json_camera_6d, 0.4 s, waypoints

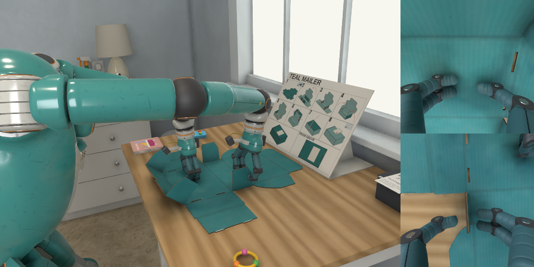R 138 133 1013, -12 96 27, -38 -29 88, 29, tips 0 -24 130, 12 22 131, -12 22 131. L -35 147 1122, 9 94 34, -34 -30 89, 30, tips 0 24 129, 12 -22 130, -12 -24 130. Base. Camera 524, -7 -94 -34
{"right": {"position": [0.138, 0.133, 1.013], "rotation": [-0.917, 0.000, -0.399, -0.381, -0.293, 0.877], "gripper": 0.029, "thumb": [0.000, -0.024, 0.130], "index": [0.012, 0.022, 0.131], "middle": [-0.012, 0.022, 0.131]}, "left": {"position": [-0.035, 0.147, 1.122], "rotation": [-0.935, 0.194, -0.295, -0.343, -0.296, 0.892], "gripper": 0.030, "thumb": [0.000, 0.024, 0.129], "index": [0.012, -0.022, 0.130], "middle": [-0.012, -0.024, 0.130]}, "base": [0.000, 0.000, 0.000]}

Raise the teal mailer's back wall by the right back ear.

{"right": {"position": [0.138, 0.135, 1.014], "rotation": [-0.914, 0.003, -0.406, -0.389, -0.291, 0.874], "gripper": 0.017, "thumb": [0.000, -0.018, 0.130], "index": [0.012, 0.016, 0.131], "middle": [-0.012, 0.015, 0.131]}, "left": {"position": [-0.039, 0.159, 1.128], "rotation": [-0.938, 0.185, -0.294, -0.339, -0.308, 0.889], "gripper": 0.041, "thumb": [0.000, 0.028, 0.132], "index": [0.012, -0.029, 0.135], "middle": [-0.012, -0.027, 0.133]}, "base": [0.000, 0.000, 0.000]}
